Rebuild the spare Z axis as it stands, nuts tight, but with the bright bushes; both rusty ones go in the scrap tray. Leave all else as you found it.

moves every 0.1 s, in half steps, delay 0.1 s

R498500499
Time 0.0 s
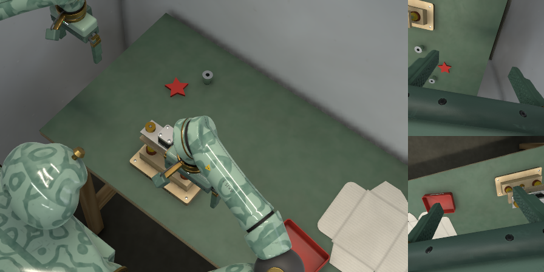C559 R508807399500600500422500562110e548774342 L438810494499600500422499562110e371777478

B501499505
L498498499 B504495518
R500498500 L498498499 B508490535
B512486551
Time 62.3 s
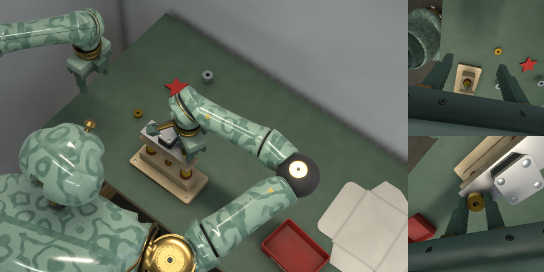C559 R505847442500600500438500578025e563787398 L445834486500600500561500579069e375789471

R500496500500376500500
R500498500500386500500
R498494499500428500500
R498490499500472500500
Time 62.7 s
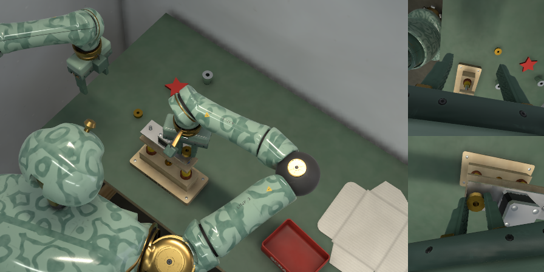C559 R505846442500600500402500518025e562785398 L445834486500600500561500579069e375789471

hold
hold
hold
R501482498 L517500488
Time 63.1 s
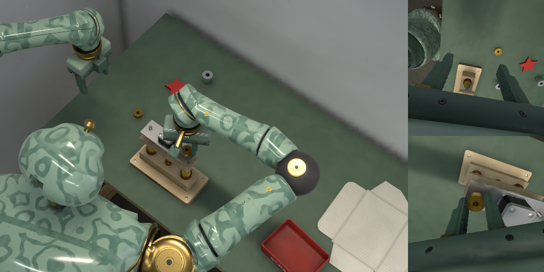C559 R505845442500600500401500513025e562784398 L445834486500600500561500579069e375789471

R502466497 L539498472
R516470492500504500500 L570496450
R534492485500508500500 L593492432
R556530479500512500500 L606492425
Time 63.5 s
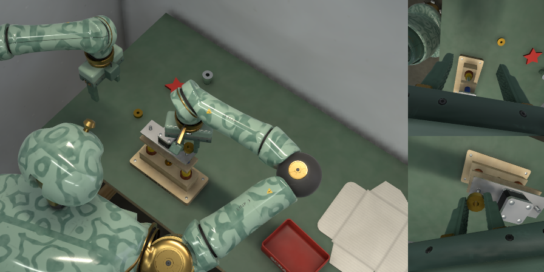C559 R508841441500600500401500515025e564782394 L458833476500600500561500579069e387786470

R572562474500516500500 L609492421
R580580470500518500500 L609492421
R581584468500518500500 L606494422
R578588469500516500500 L600502427
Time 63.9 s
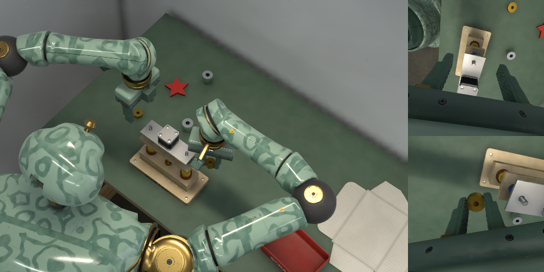C559 R522854436500600500403499526025e570789384 L478832462500600500561500579069e403782467

R570594473500516497500 L585516436
R558604479500514497500 L554554461
R545606484501510498500 L525592484
R527600490500506500500e502532497 L507608498
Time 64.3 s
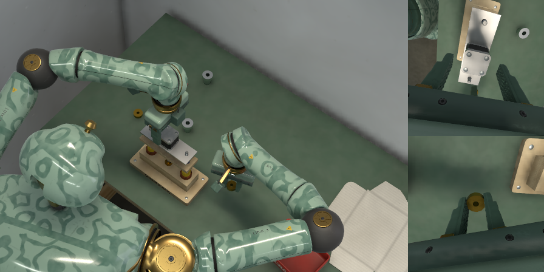C559 R537878430500600500407500537025e576803372 L493843451500600500561500579069e422788461

R511584496 L500596500
R503558500 L498570499500500500500
R500534500 L497542500
R498514499 L498518499
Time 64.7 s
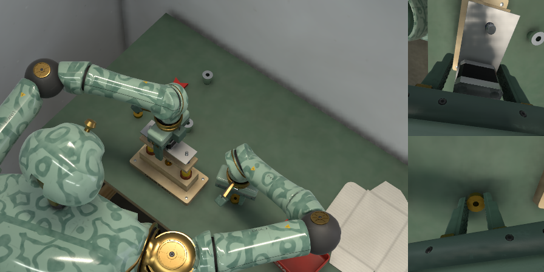C559 R539891430500600499407500538025e575806374 L494858451500600499561501579069e422797462

R498506499501500498517
hold
hold
hold
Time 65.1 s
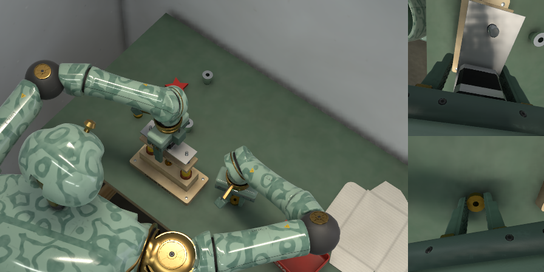C559 R539892430500600500407500538025e575807374 L493859451500600500561500579069e422798463

hold
hold
hold
hold
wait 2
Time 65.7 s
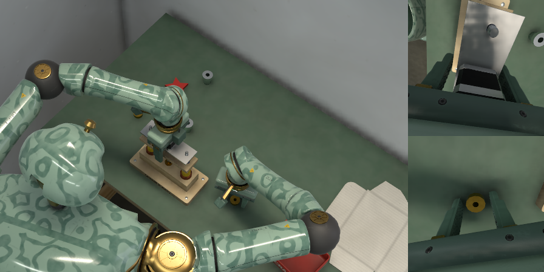C559 R538892430500600500407500538042e575807375 L494859451500600500561501579069e422798463

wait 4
R498498499 L500500500500500500460
L500500500500500500460
R500498500 L498498499500500500460
L500498500501500498490
L500492500501500498490
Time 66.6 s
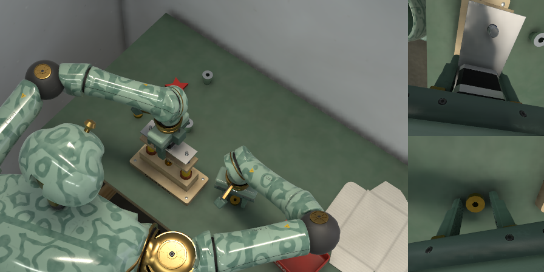C559 R538892430500600500407500538042e575807375 L494859451500600499561501579048e422798463

L500480500500500500490
L500456500
L500432500
R498488499 L497414500
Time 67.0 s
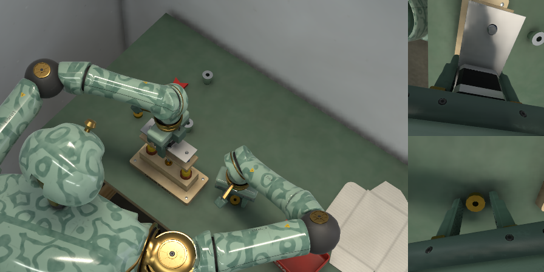C559 R539892430500600500407500538042e575807375 L494855451500600499561501579048e422796462

R498468499 L495402504
R492438501499512502500 L484414518
R478404506498532503500 L467440540
R467384510494548505500 L448470563
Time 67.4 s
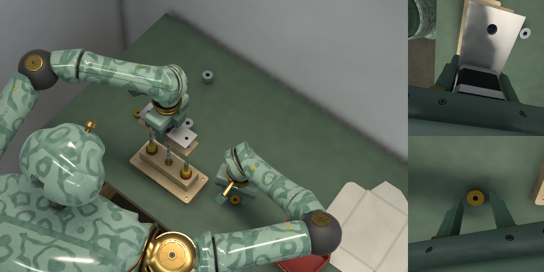C559 R538886430500600500409500541042e576805373 L492838452500600500561500579048e420785461

R462378514491558506500 L431488586
R459376514492564507500 L423500597
R459376514494566508500 L420502600
R455378516493572510500 L419502599
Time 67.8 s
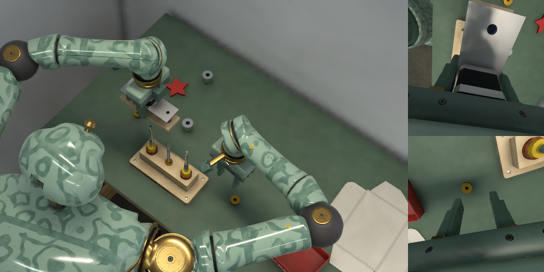C559 R531861433496600496431500573042e574797375 L479835469500600499561500579048e407786467

R448384519493584512500e484456525 L419500602
R439402522496596515500 L418502603
R435432524498608516500 L419502602
R431462526501614518500 L424500595
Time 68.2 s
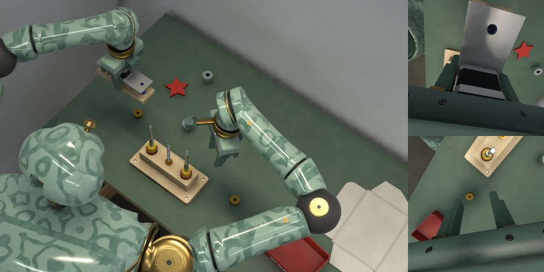C559 R519836438484599500494499600042e571789381 L460836494500600499561501579048e391791471

R431484528505616516500 L430500587
R431496528509616514500 L444498568
R430500527512618514500 L464498545
R431504526516616512500 L482496524503500500500
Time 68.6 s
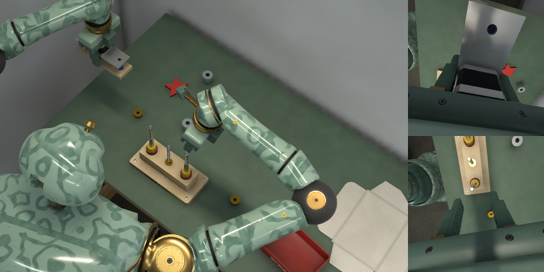C559 R505832444482596520571499571042e569789387 L447837511500600499561501579048e387794472

R434512525517614508500 L494496508
R434526528519614504500e430470600
R434550528520614500500e399474622 Le498500499
R435576526520610497500
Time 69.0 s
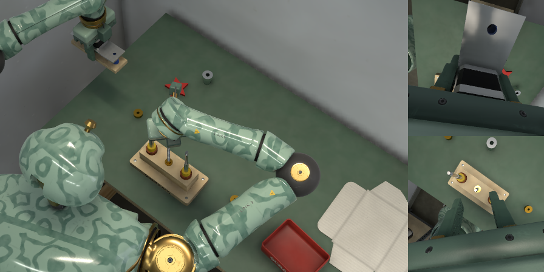C559 R491837449503592539600499496042e555785408 L445837513500600500561500579048e386795472

R439596524516602495500
R447608520515594494497
R454608521513586492497e367552578
R472594521510572493500e394550551
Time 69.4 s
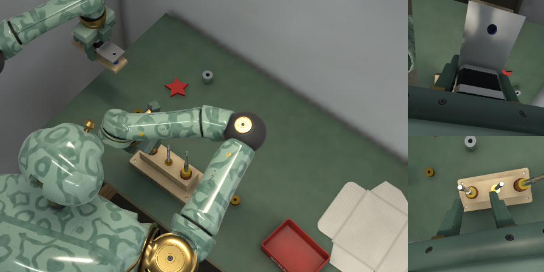C559 R479854454531588537577499437039e533789426 L445837513500600500561500579048e387794472

R502568524506546495500e449528522
R529544524501524498500e492512504
R540526523500510500500
R534514515
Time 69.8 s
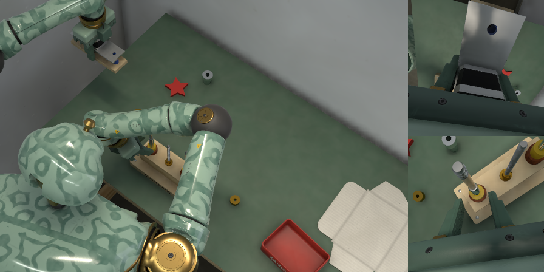C559 R479871460547585525548499412039e520797433 L445837513500600500561500579048e387794472

R517506508
hold
hold
hold
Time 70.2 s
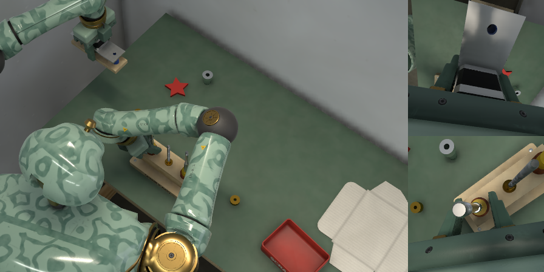C559 R482872462547585525548500412039e522797432 L445837513500600500561500579048e386794472

R498500493
R493502490500500500461
hold
hold
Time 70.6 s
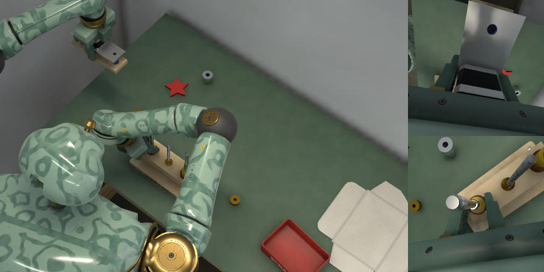C559 R482873460547585525548500412021e522797432 L445837513500600500561500579048e387794472

hold
R500496497
R498476496
R498450496
R498410496
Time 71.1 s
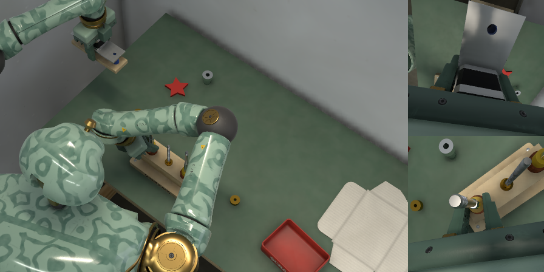C559 R482868460547585525548500412021e522794432 L446837513500600500561500579048e387794472

R495380496
R495370496
R494384498500498500500
R484430508500490500500
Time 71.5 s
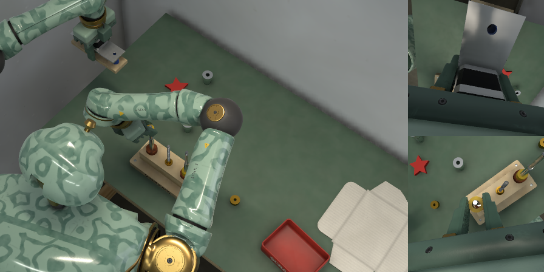C559 R481844461547585526548500413021e523778426 L445837513500600500561500579048e387794472

R467482520500478500500
R450538537500466500500
R438576546500456500500
R437602548500454500500
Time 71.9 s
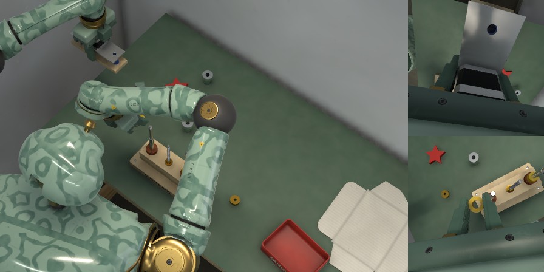C559 R472849467540585535567499425021e517781430 L445837513500600500561500579048e386794472

R443614542502458501500
R455622534502468501500
R464628525502474501500
R476624515502484501500
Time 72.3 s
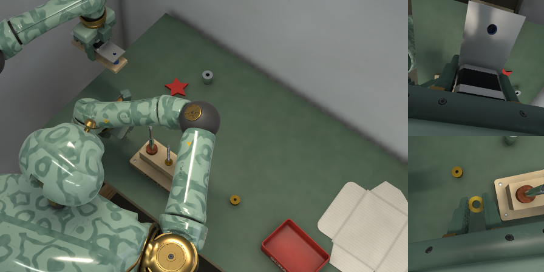C559 R462873475530585543583499444021e510799435 L445837513500600500561500579048e386794472

R488610506502490501500
R496578502
R498546499
R501520498
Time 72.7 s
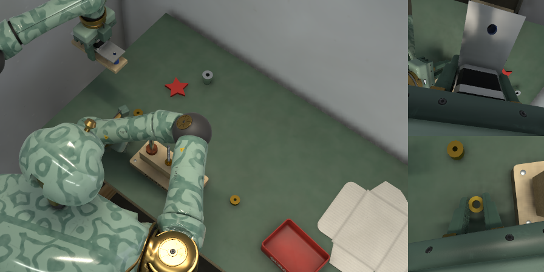C559 R460891476528585545585500447021e508811436 L445837513500600500561500579048e386794472

R501508498500500500519
hold
R501504498
hold
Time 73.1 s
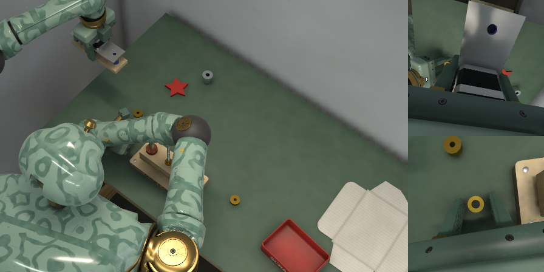C559 R460892476528585545585500447040e508812436 L445837513500600500561500579048e386794472

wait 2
R501478498
R502452494500504500500
R512418474500516500500
R527404448500532500506
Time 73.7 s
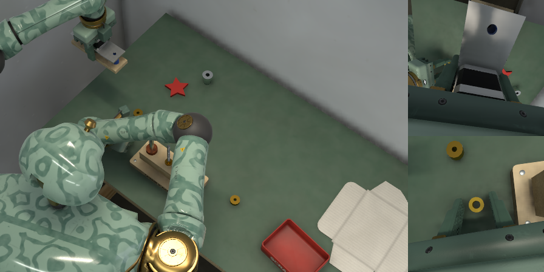C559 R460887476528585545584500446040e509808436 L445837513500600500561500579048e386794472

R543426422500550500500
R556462412501560498500
R564494435501552498500
R566510469500536500500
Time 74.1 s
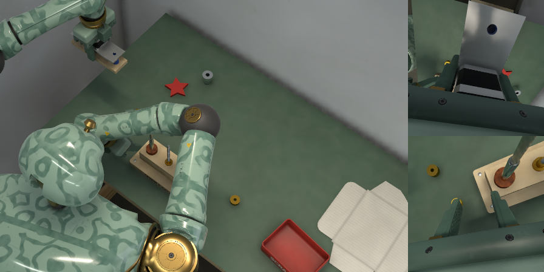C559 R470872460542585532560501420046e515797434 L445837513500600500561500579048e386794472

R560516497498518499500
R544514511498506499500
R523508510
R508502503
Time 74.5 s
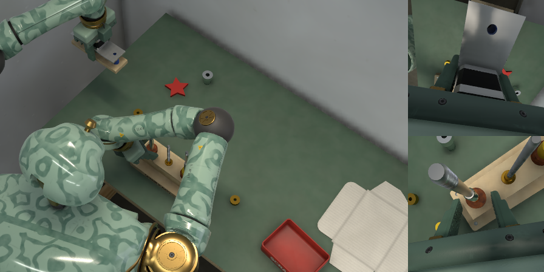C559 R481876460546585527550500414046e521799433 L445837513500600500561500579048e386794472

hold
hold
R500498497500500500460
R500498497500500500460
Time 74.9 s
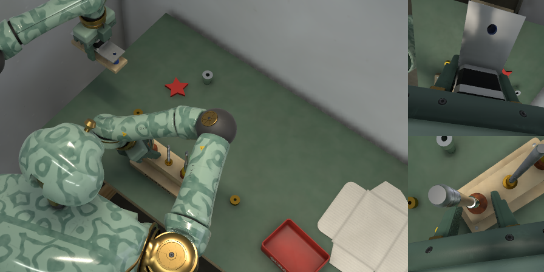C559 R481876460546585527551500414034e521799433 L445837513500600500561500579048e386794472

R500498497500500500466
hold
R500498500500504500500
R500498497502524501500
R500498497503548500500
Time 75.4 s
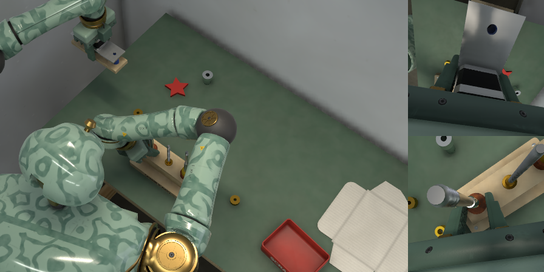C559 R481876460546585525548500412029e521800433 L445837513500600500561500579048e386794472

R500498497501560498500
R499496494502556501500
R498480496503536502500
R500460497
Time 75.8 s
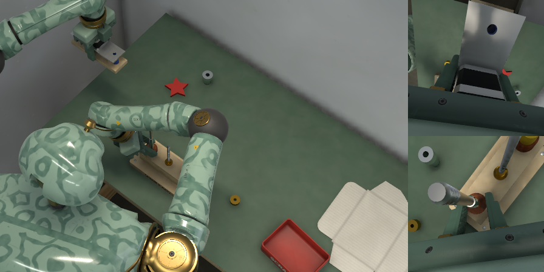C559 R482876460553585508515500401029e517802434 L445837513500600500561500579048e387794472

R500434497
R498414496
R498390496
R496372495
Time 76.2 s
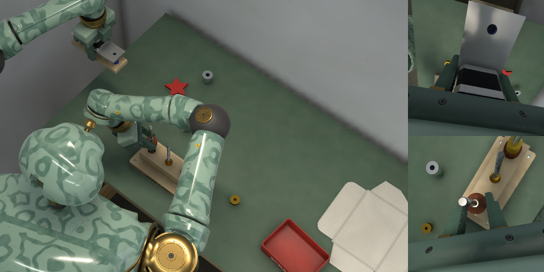C559 R482861460552585505509500400029e518789432 L446837513500600500561500579048e387794472

R496364495 L498494496
R501376496
R524412495500494500500
R549452494500486500500
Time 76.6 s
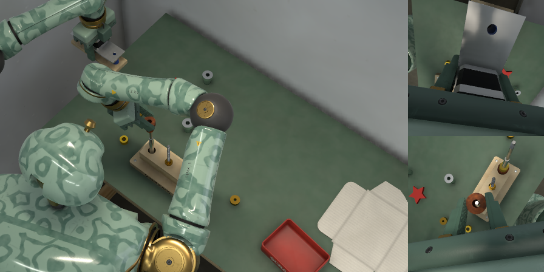C559 R482835460553585506510500400029e519772425 L445837513500600500561500579048e386794472

R582494491498478499500e578498469
R604520488498470499500
R620536480500464500500
R625538473500462500500
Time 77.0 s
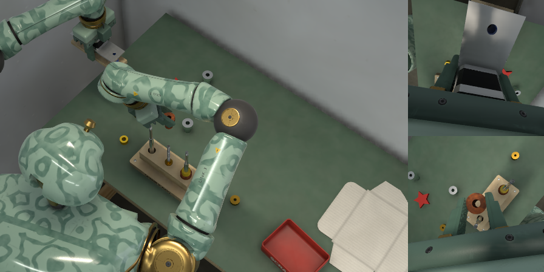C559 R500835458551585515528500404029e540774416 L445837513500600500561500579048e386794472

R623538462498460499500
R621540455498460499500
R618540446500458500500
R612542437500458500500
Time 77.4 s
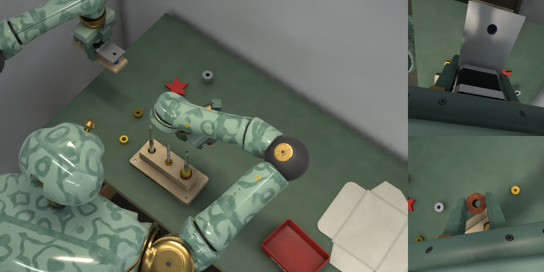C559 R523842452545585527552500415029e559779399 L445837513500600500561500579048e386794472

R607542430500458500500
R602542424500458500500
R597542417500458500500
R593544412500458500500
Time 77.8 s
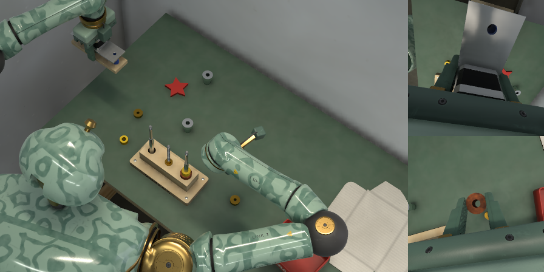C559 R549852436532585542579501438029e577801351 L445837513500600500561500579048e386794472

R588544406500458500500
R583542400500458500500
R575540394500460500500
R567540390501462498500
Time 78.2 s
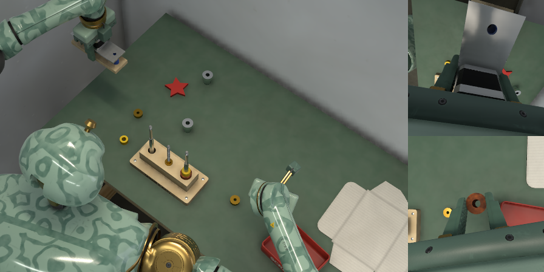C559 R567861416518585550594501465029e561823314 L445837513500600500561500579048e386794472

R558538386501462498500
R551536388501464498500e423508430
R539526412501472498500e445504454
R524518441500480500500
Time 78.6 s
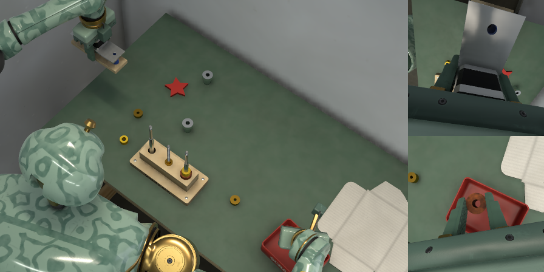C559 R579869393505584553599500490029e545826297 L445837513500600500561500579048e386794472

R512508471
hold
R498498499
hold
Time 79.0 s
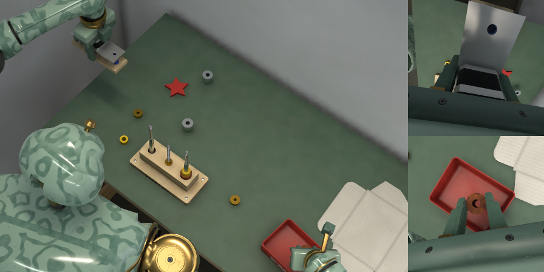C559 R582870388502585553600500496029e544825296 L445837513500600500561500579048e386794472

R498502499
R498514499
R498528499
R498542499
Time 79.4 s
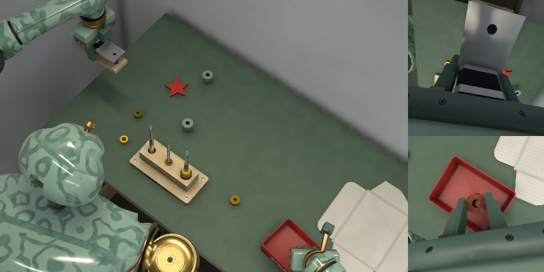C559 R581873388502585553600500496029e543825296 L445837513500600500561500579048e386794472

R498550499e496518502
R498540499e498514503
R501524498e497510500
R500510497
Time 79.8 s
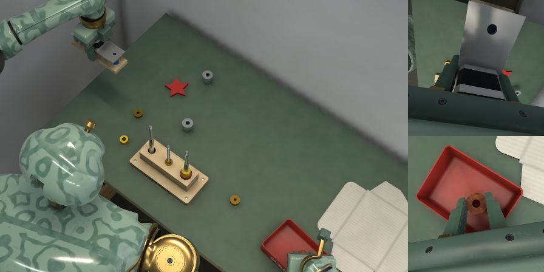C559 R581882388502585553600500496029e543828297 L445837513500600500561500579048e386794472

R498506499500500500519
hold
R500502500
hold
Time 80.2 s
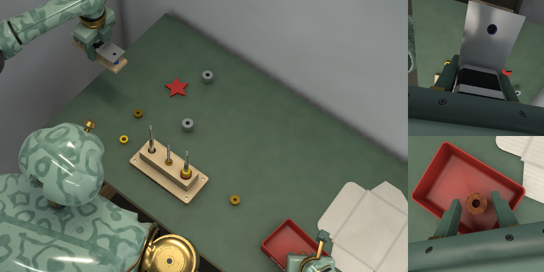C559 R581883388502585553600500496048e543829297 L445837513500600500561500579048e386794472

hold
hold
R498476499
R498456503
R486448529
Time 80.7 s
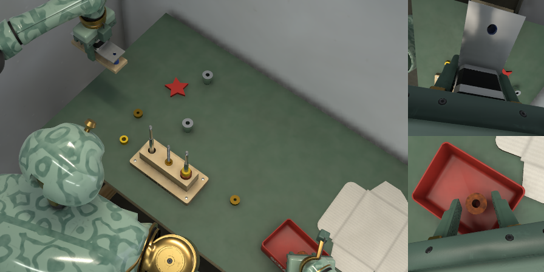C559 R581880388502585553600500496048e543827297 L445837513500600500561500579048e386794472

R473456560500502500500e537496530
R462476591e556502549
R452494611498504499500e574496571
R447500620498504499500e585486591
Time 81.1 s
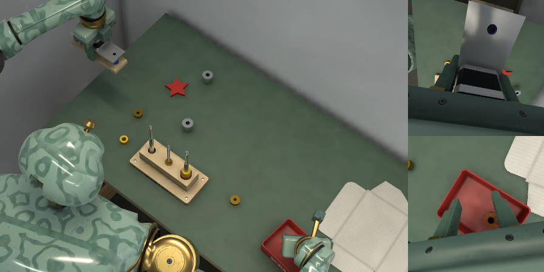C559 R575873403502585553600500495048e555826307 L445837513500600500561500579048e386794472

R449500622501506498500e590450607
R451500618501506498500e588420626
R449502619501504498500e575418646
R445502624500504500500e554434658
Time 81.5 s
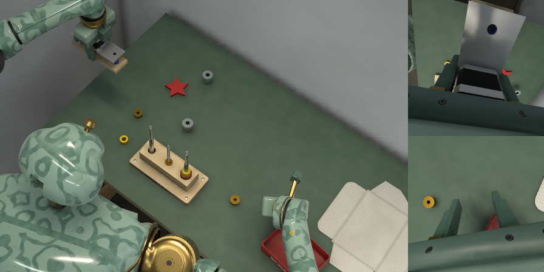C559 R566874425505585552600499491048e569816325 L445837513500600500561500579048e386794472

R445502626502504501503e533450662
R445502624503504500500
R446502622501504498500
R448500623501504498500
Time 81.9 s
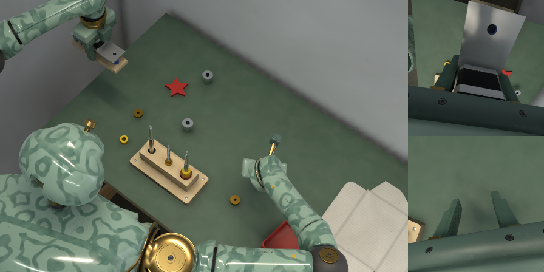C559 R554875451506585553599500489048e577805358 L445837513500600500561500579048e386794472

R447500625501504498500
R448500623503504500500e455494634
R448500623503506500500
R448500623
